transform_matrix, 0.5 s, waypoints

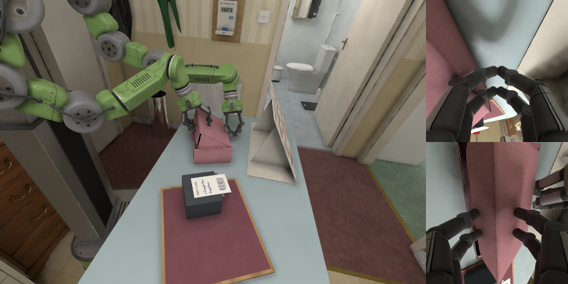R 471 -6 126, 41 1 -91, 91 3 41, 50, tips 19 -33 146, 18 33 147, -18 33 146, -18 -32 147. L 628 7 70, 12 -47 -88, 97 -14 21, 0, tips 19 6 146, 18 -6 146, -18 -6 147, -18 7 147. Base. Camera 428 -686 553, 12 79 -61, 99 -10 6
right matrix: -0.029 0.913 0.408 0.471 1.000 0.028 0.010 -0.006 -0.002 0.408 -0.913 0.126; gripper: 0.050; thumb: 0.019 -0.033 0.146; index: 0.018 0.033 0.147; middle: -0.018 0.033 0.146; ring: -0.018 -0.032 0.147
left matrix: 0.221 0.967 0.125 0.628 0.874 -0.139 -0.465 0.007 -0.433 0.212 -0.876 0.070; gripper: 0.000; thumb: 0.019 0.006 0.146; index: 0.018 -0.006 0.146; middle: -0.018 -0.006 0.147; ring: -0.018 0.007 0.147
base: 0.000 0.000 0.000

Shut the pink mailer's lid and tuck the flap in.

right matrix: -0.027 0.891 0.454 0.468 1.000 0.026 0.010 -0.005 -0.003 0.454 -0.891 0.105; gripper: 0.049; thumb: 0.018 -0.033 0.147; ring: -0.018 -0.031 0.147
left matrix: 0.209 0.970 0.127 0.626 0.876 -0.128 -0.464 0.006 -0.434 0.208 -0.877 0.067; thumb: 0.019 0.003 0.145; index: 0.018 -0.004 0.145; middle: -0.018 -0.002 0.144; ring: -0.018 0.002 0.145
